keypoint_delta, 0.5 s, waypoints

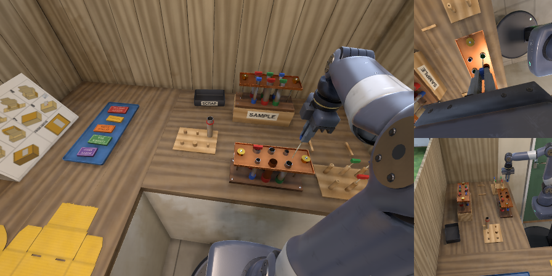R 302 409 373, -1 100 0, -14 0 -99, 9. Base. Camera 702, 0 74 67, 100 0 0

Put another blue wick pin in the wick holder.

R664532476501501496502501505 B500500500
